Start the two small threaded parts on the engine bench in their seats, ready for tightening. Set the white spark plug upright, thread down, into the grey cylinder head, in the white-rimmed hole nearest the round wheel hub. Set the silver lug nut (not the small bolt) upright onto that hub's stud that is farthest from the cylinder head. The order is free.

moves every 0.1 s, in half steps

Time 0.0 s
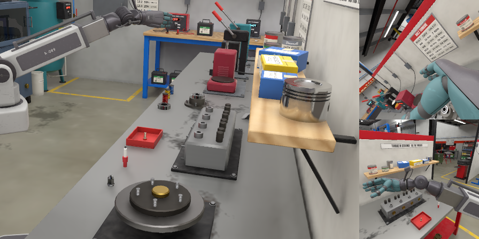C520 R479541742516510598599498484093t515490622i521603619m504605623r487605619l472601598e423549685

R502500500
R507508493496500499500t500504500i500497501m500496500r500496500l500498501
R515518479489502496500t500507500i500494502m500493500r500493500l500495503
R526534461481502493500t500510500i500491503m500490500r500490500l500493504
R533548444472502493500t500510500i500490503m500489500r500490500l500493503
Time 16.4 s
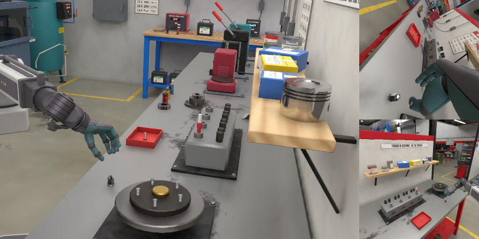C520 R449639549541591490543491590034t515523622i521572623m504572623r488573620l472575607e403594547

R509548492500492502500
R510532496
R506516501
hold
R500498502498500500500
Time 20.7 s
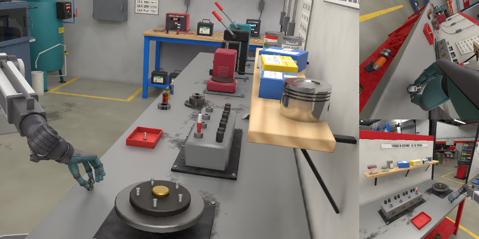C520 R438658538540591491539492592020t517534622i521566623m504572623r488573620l472575607e397610536

Rt500503500i500495499
Rt500505499i500495499
Rt500508498i500494499
hold
Rt501506498
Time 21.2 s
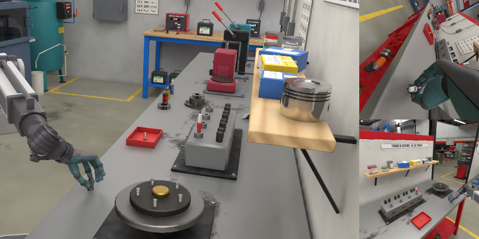C520 R438658538540591491539492592018t516536622i522565623m504572623r488573620l472575607e397610536

hold
hold
R500480502500502500500
R502456502500506500500
R504432499500512500500
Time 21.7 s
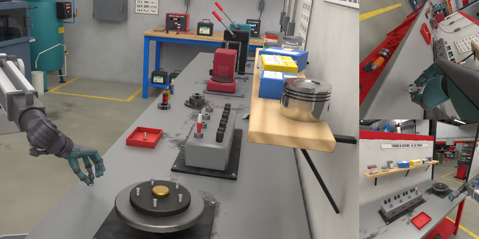C520 R438652538540591490542491590018t516535622i522565623m504572623r488573620l472575607e396606537

R509418494500518500500
R521412480500522500500
R535416466500524500500
R548428451500524498500
R559442441500524498500
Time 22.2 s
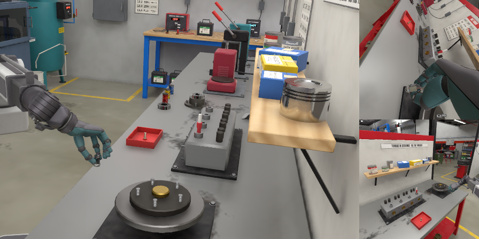C520 R446631529537591483559491580018t516535622i522565623m504572623r488573620l472575607e399589535

R564456434500524500500
R567466432500524498500
R569472429500524498500
R569474429500524498500
R569476427500524498500
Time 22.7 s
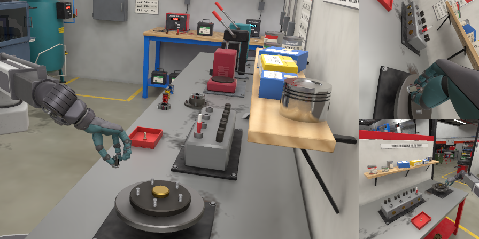C520 R464623509533591476575490565018t516535622i522565623m504572623r488573620l472575607e413581522

R569478427500524498500
R571482427498524500500
R569488429498524500500
R569494429498524498500
R565498432498522498500
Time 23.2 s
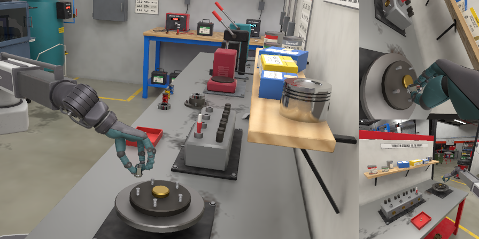C520 R482619489527592470588490547018t516535622i522565623m504572623r488573620l472575607e429577509

R557502442498518498500
R547504453500514498500
R533506470500508500500
R521506480498504500500
R511508492
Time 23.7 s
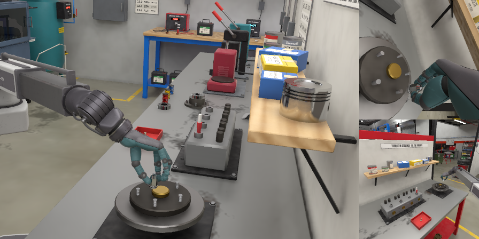C520 R492620478524592468592490539018t516535622i522565623m504572623r488573620l472575607e439578501

R504512499
R501512504
R499508504
R501504504
R500500502
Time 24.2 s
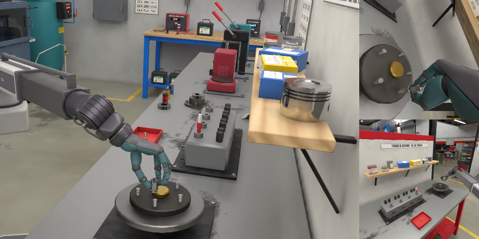C520 R492623478524591467592490539018t516535622i522565623m504572623r488573620l472575607e440580501

hold
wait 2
R499502504
R496508503502500500500
R496510503
R496510503502500500500
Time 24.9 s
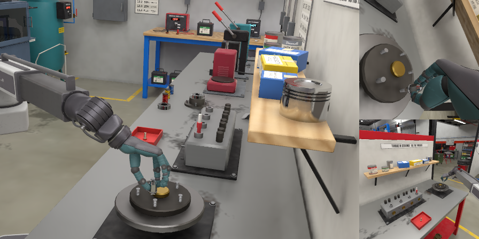C520 R491624478524592468591489539018t516535622i522565623m504572623r488573620l472575607e439582500

R498508502
R502508502
R506508501
R508506501
R508506499
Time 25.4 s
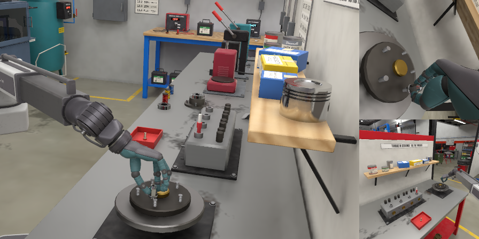C520 R492627478524592469591489539018t516535622i522565623m504572623r488573620l472575607e440584500

R508506499
R508506501
R508506501
R504506501
R499504504
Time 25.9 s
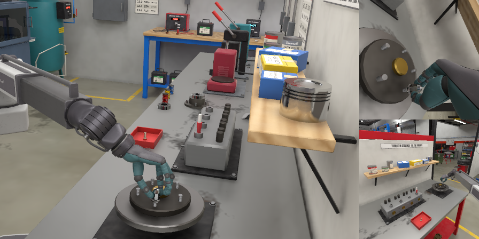C520 R494629477525592469591489539018t516535622i522565623m504572623r488573620l472575607e441586499

R497502505
R498502502
R500502502
hold
hold
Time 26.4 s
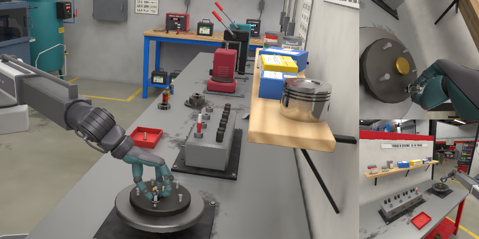C520 R493630477525592469591489539018t516535622i522565623m504572623r488573620l472575607e441587499

hold
R501500504
R501504504
R501506504
R500508502
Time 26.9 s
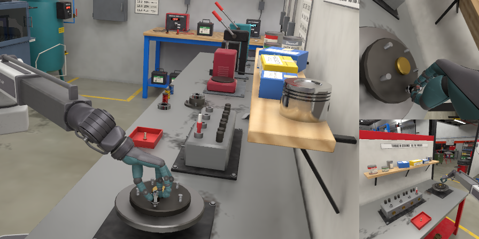C520 R493631477525592469591489539018t516535622i522565623m504572623r488573620l472575607e441588499

R500506502
R500506502
R500504502
R500504502
R500502502500504500500
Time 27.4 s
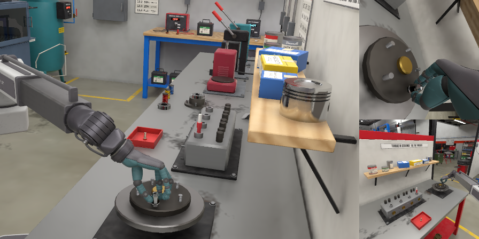C520 R493633477525592469591489539018t516536622i522565623m504572623r488573620l472575607e441589499

R500502502500510500500
R501502504500518502500
R501500504500524502500
R503500504500532500500
R503500504498538500500
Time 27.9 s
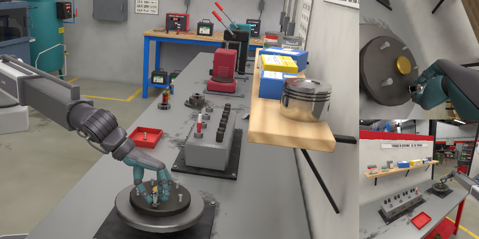C520 R493633478518592466597489522018t515536622i522565623m504572623r488573620l472575607e441589505

R501500504498540500500
R501500504498540500500
R503500504498540500500
R503500504500538500500
R503500504500536500500
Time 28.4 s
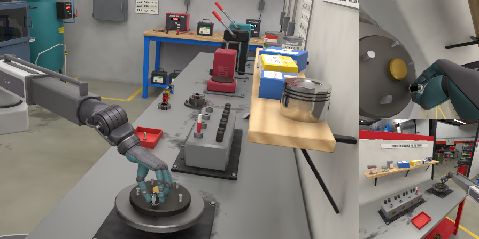C520 R493633478505592461598489486018t515536622i522566623m504572623r488573620l472575607e445589516

R503498504498532500500
R500494502498520500500
R500490502
R500490502
hold
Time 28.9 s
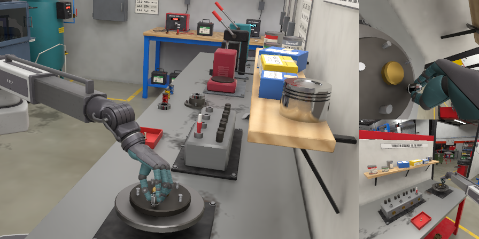C520 R493632478499592461595489471018t516536622i522566623m504572623r488573620l472575607e448588520

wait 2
Rt500503499i500497499
Rt501500500i500501500
Rt500499500m500501500r500501500l500501500
Rt500499500
Rt500499500i500501500m500502500r500502500l500502500
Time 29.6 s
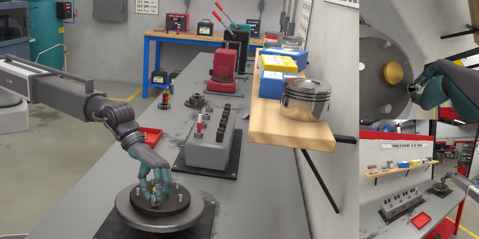C520 R493632478499592461595489471021t516534622i522568623m504574623r488574620l472576607e448588520

Rt500498500m500502500r500502500l500502500
Rt500495500i500505500m500505500r500505500l500505499
Rt499488500i499507500m500508500r500507500l500505499
Rt499485500i499509500m500510500r500509500l500507498
Rt499485500i499509500m500511500r500510500l500507498
Rt500487500i500510500m500511500r500510500l500508498
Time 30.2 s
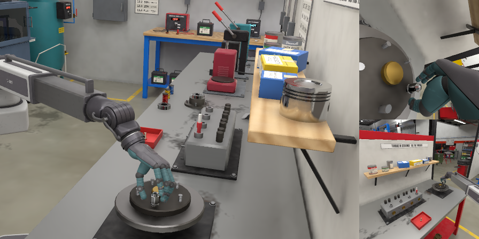C520 R493632478499592461595489471048t515519622i521578623m504585623r487585620l472585605e448588520

Rt500488500i500510500m500510500r500510499l500507498
Rt500493500m500506500r500506499
Rm500502500r500502500l500501500
Rm500499500r500498500
Rm500498500l500498501
Rm500497500r500497500l500498501
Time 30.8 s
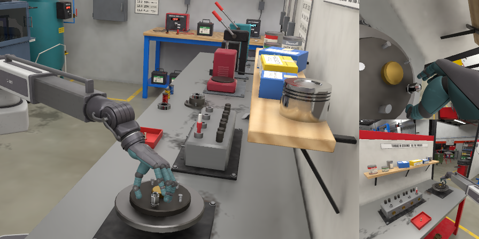C520 R493632478499592461595489471067t515508622i521588623m504593623r487592619l472590604e448588520

Rm500497500r500497500
R501490506m500497500r500497500
R501478508m500497500r500497500
R502462512m500497500
R503446518r500499500
R498432525
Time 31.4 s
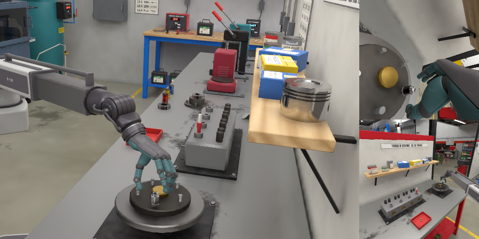C520 R493625480499592460595489471065t515508622i521588623m504588623r488588619l472589604e448582522

R491426530
R481430534
R472440535
R468452536
R471462531
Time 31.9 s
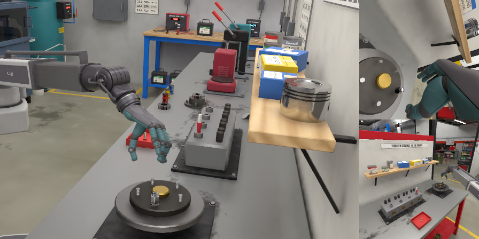C520 R487608488499592460595488471065t515508622i521588623m504588623r488588619l472589604e442568530

R478474524500500502500
R485480517
R494488511
hold
hold
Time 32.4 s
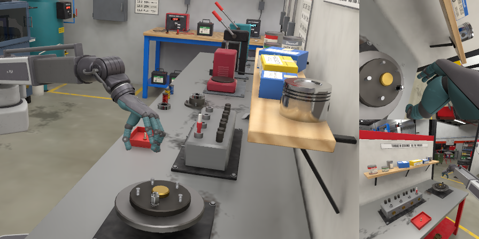C520 R484604492499592461595489471065t515508622i521588623m504588623r488588619l472589604e439564533

hold
hold
hold
hold
hold
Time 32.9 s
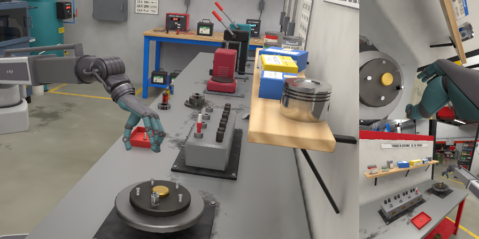C520 R484604492499592461595489471065t515508622i521588623m504588623r488588619l472589604e439564533

hold
hold
hold
hold
hold
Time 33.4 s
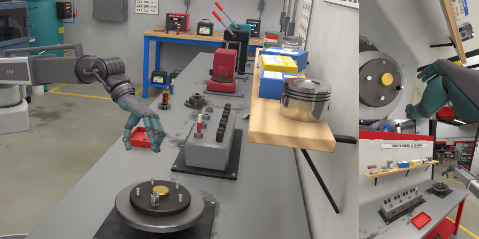C520 R484604492499592461595489471065t515508622i521588623m504588623r488588619l472589604e439564533

done
